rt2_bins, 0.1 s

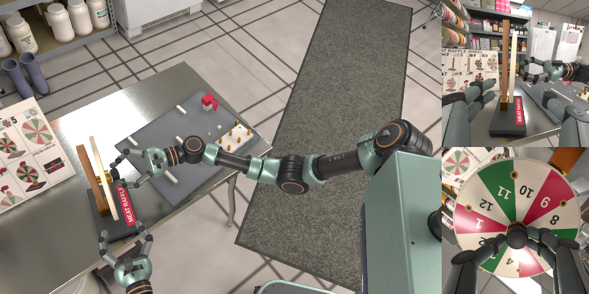R 773 -149 214, 82 57 0, -46 66 -58, 32, tips 0 -24 145, 12 26 146, -12 25 146. L 695 16 216, 57 -82 -4, -82 -57 0, 69, tips 0 44 146, 12 -42 147, -12 -42 147. Base. Camera 438 333 1127, 6 -58 -81, -98 -20 8

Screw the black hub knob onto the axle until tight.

0 128 129 128 94 104 130 184 128 128 128 128 128 128 128 128 128 128 128 128 128 128 128 115 128 128 128 128 128 128 128 128 128 128 128 128
